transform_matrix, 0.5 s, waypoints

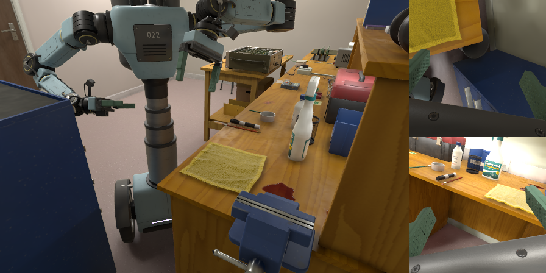R 181 -131 884, 33 94 4, 85 -32 42, 110. L 459 83 1032, 37 -29 -89, 34 -85 41, 110. Camera 1091 -72 1209, -85 24 -47, 27 96 1
right matrix: -0.412 0.848 0.334 0.181 0.110 -0.318 0.942 -0.131 0.905 0.424 0.038 0.884; gripper: 0.110
left matrix: 0.867 0.337 0.367 0.459 0.450 -0.846 -0.287 0.083 0.213 0.414 -0.885 1.032; gripper: 0.110

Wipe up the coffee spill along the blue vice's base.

right matrix: -0.412 0.848 0.335 0.181 0.110 -0.318 0.942 -0.131 0.905 0.425 0.037 0.884
left matrix: 0.880 -0.008 0.475 0.490 -0.010 -1.000 0.001 0.161 0.475 -0.006 -0.880 1.041
